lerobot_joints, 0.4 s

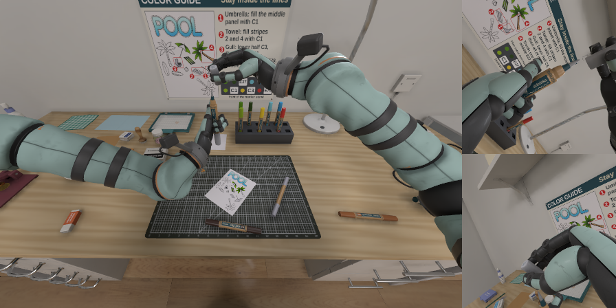R joints 89 52 -37 102 91 -33 81, 599 31 337, -15 96 -22, 94 21 28, 6, tips 12 28 104, 20 46 105, 5 47 104. L joints 125 57 -114 120 -13 -75 -93, 600 -9 241, 25 -90 35, -97 -22 11, 0, tips 54 -81 66, 20 -39 47, 5 -38 45. Torso joints 89. Base. Head 0 23. Camera 275 0 431, 72 0 -69, 0 -100 0
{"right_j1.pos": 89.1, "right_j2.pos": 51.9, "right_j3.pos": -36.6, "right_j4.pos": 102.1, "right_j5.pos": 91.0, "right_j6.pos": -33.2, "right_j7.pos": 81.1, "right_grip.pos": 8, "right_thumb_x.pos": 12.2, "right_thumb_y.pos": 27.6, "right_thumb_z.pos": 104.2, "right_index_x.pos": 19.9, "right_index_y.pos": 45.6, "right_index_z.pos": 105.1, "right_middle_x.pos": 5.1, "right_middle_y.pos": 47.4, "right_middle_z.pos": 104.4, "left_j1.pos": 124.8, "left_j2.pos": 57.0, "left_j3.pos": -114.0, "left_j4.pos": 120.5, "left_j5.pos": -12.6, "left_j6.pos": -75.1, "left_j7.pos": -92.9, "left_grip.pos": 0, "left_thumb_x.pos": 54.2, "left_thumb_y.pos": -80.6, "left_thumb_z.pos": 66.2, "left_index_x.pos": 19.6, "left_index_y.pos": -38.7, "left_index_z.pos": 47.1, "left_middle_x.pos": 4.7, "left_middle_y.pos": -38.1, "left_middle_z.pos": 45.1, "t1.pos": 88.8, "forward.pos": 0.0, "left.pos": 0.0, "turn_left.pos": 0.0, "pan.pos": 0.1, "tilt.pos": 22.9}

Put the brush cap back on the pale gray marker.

{"right_j1.pos": 85.2, "right_j2.pos": 46.8, "right_j3.pos": -31.2, "right_j4.pos": 110.8, "right_j5.pos": 59.4, "right_j6.pos": -44.8, "right_j7.pos": 125.5, "right_grip.pos": 0, "right_thumb_x.pos": 13.7, "right_thumb_y.pos": 40.7, "right_thumb_z.pos": 100.2, "right_index_x.pos": 18.2, "right_index_y.pos": 38.1, "right_index_z.pos": 101.9, "right_middle_x.pos": 4.9, "right_middle_y.pos": 42.3, "right_middle_z.pos": 102.2, "left_j1.pos": 125.2, "left_j2.pos": 57.5, "left_j3.pos": -115.2, "left_j4.pos": 120.4, "left_j5.pos": -14.6, "left_j6.pos": -74.4, "left_j7.pos": -93.8, "left_grip.pos": 0, "left_thumb_x.pos": 53.7, "left_thumb_y.pos": -80.5, "left_thumb_z.pos": 66.8, "left_index_x.pos": 20.0, "left_index_y.pos": -42.5, "left_index_z.pos": 45.3, "left_middle_x.pos": 4.7, "left_middle_y.pos": -42.8, "left_middle_z.pos": 43.9, "t1.pos": 88.8, "forward.pos": 0.0, "left.pos": 0.1, "turn_left.pos": 0.0, "pan.pos": 0.1, "tilt.pos": 22.9}
